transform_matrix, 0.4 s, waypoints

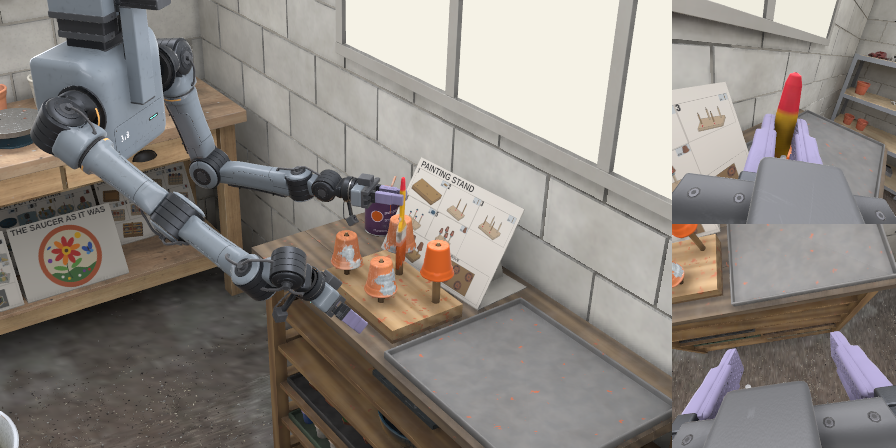R 735 -298 1177, 38 52 -76, 80 -59 0, 94. L 684 262 1173, 100 -3 2, -3 -100 0, 20. Base. Camera 1303 -1848 2300, -31 82 -48, 94 35 -1
right matrix: 0.453 0.804 0.385 0.735 0.615 -0.595 0.518 -0.298 0.645 0.002 -0.764 1.177; gripper: 0.094
left matrix: -0.016 -0.030 0.999 0.684 0.003 -1.000 -0.030 0.262 1.000 0.002 0.016 1.173; gripper: 0.020
base: 0.000 0.000 0.000

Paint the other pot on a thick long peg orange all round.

right matrix: 0.453 0.804 0.385 0.734 0.614 -0.595 0.519 -0.298 0.646 0.001 -0.764 1.177
left matrix: -0.016 -0.030 0.999 0.670 0.001 -1.000 -0.030 0.294 1.000 0.000 0.016 1.197; gripper: 0.000
